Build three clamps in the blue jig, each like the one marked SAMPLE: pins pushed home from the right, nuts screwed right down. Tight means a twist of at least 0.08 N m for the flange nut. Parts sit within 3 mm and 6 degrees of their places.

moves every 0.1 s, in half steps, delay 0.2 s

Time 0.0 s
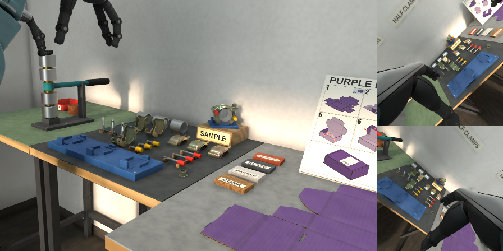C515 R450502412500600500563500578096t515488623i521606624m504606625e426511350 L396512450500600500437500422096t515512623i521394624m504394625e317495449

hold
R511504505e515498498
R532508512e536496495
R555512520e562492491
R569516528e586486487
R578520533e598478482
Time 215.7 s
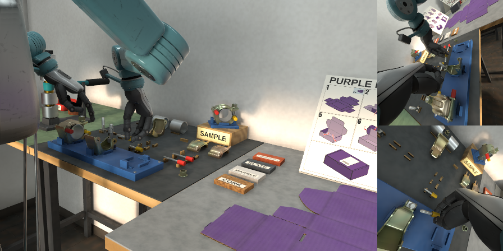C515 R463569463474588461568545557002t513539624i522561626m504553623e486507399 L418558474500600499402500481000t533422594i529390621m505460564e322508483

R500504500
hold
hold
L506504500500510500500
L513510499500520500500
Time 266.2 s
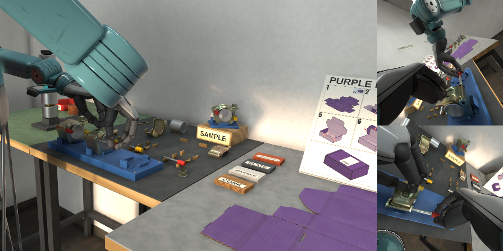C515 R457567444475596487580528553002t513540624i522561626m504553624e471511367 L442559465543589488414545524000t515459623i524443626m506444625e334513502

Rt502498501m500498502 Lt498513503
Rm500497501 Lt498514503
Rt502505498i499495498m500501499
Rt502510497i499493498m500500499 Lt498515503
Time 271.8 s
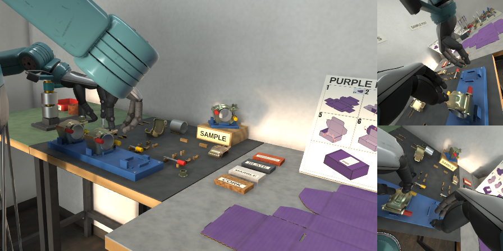C515 R462554442479597490581523554017t515531624i521562626m504563625e476507364 L441553465533594498408532480008t514467625i524443626m506444625e333527482

R603490454507498487500 L502498499488420524500e595516444
R602490456505498487500 L506498502488422522500e599506453
R602490456505498487500 L506498502491426520500
R600492456507498489500 L504498499491438518500e582494447
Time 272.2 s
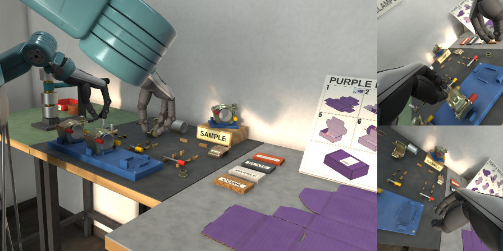C515 R484551433487599494582514556017t515531624i521562626m504563625e482500349 L441553465516599503430514430004t515463624i524443626m506444625e349535461

R598492455507500489500 L503498497492452514500e566490478
R586492464505500489500 L502500501496470509500
R565494473504500491500 Le520496503
R539494483 L500500500499496502500
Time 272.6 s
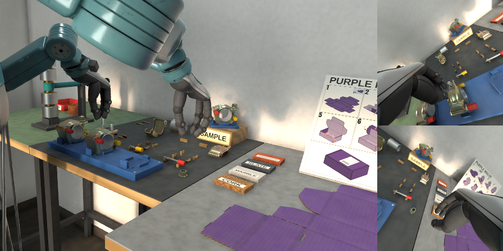C515 R503550425494600498582506557017t515531624i521562626m504563625e484494337 L441553465504600501465502406004t515463624i524443626m506444625e365534452

R517498492501500498500
hold
hold
hold
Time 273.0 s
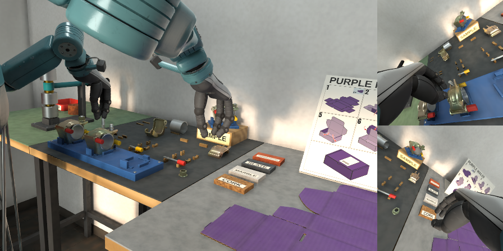C515 R516548420499600501582500557017t515531624i521562626m504563625e484492333 L441553465500600500474500403004t515463624i524443626m506444625e368533452

R500500500
hold
B501499496
B504498486
B508496473
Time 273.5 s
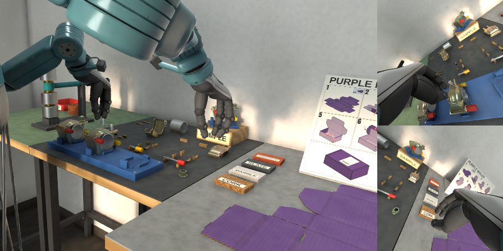C515 R516548420500600500582500557017t515531624i521562626m504563625e484492333 L441553465500600500474500403004t515463624i524443626m506444625e368533452

B512493459
B516491447
B519489438
B520488433
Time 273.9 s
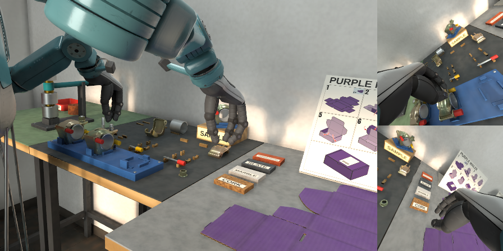C515 R521548409500600500586500551017t515531624i521562626m504563625e483492325 L450553460500600500467500406004t515463624i524443626m506444625e376533453

B520488430
B520488430
B519488433
B517489439
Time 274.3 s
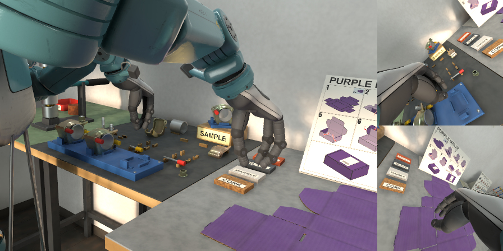C515 R532548375500600500596500529017t515531624i521562626m504563625e477492305 L475553441500600500446500416004t515463624i524443626m506444625e398533452

B515491448
B512494460
B508496473
B504498487
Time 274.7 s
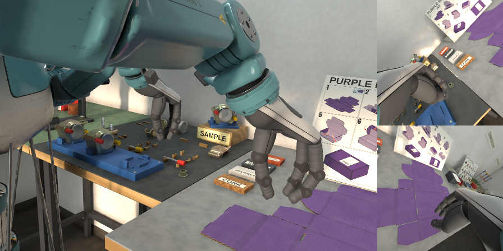C515 R535549347500600501599500512017t515531624i521562626m504563625e467492287 L491553423500600500432500427004t515463624i524443626m506444625e418533446

hold
hold
hold
R500500500
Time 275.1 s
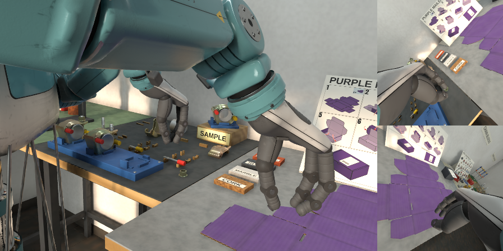C515 R535548342500600501600500508017t515531624i521562626m504563625e464492283 L493553419500600500429500430004t515463624i524443626m506444625e423533444

hold
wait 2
Lt500503501i500496501m500501499
Lt500515503i500482503m499509490
Lt500531502i496468502m499516471
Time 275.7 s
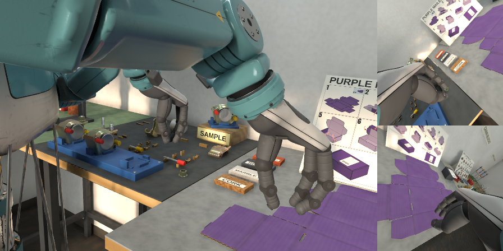C515 R534548342500600500600500508017t515531624i521562626m504563625e464492283 L493553419500600500429500429004t515463624i524443626m506444625e423533444

Lt501537500i494462499m500513461
Lt501535496i495469496m501503462
Lt500523496i494481495m501498479
hold
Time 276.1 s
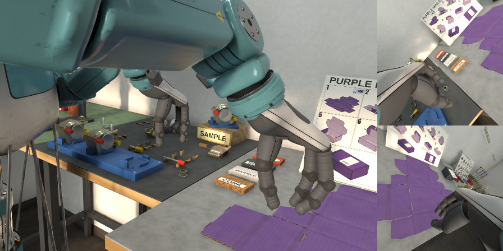C515 R534548342500600500600500508017t515531624i521562626m504563625e464492283 L493553419500600500429500430037t515489627i521413628m505460598e423533444

Lm500499496
hold
Li500502500m500499498
L501502519500498500500t500494502i500507501e503500521
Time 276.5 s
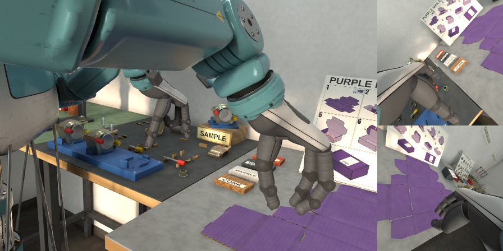C515 R534548342500600500600500508017t515531624i521562626m504563625e464492283 L493553419500600500429500430069t515512623i515397625m506457576e423533444

L501504546500496500500t500489501i500511500e500502539
L501506575500494500500t500489501i500507499e489504551
L500510595500492500500t500489500e481506557
L502510606500490500500t500490500i500506499e478502562
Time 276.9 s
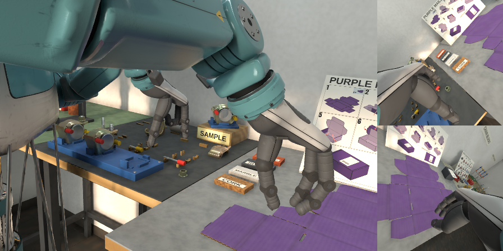C515 R535548342500600500600500508017t515531624i521562626m504563625e464492283 L493553423500600500430500429060t515507624i515406627m506457574e423534448

L501510608500490500500t500489500i500511500e478498562
L503510608500490500500t500489500i500512500e478494560
L501510608500490500500t500490500i500512500e477494558
L501510608502490501500t500490500i500512500e477490556
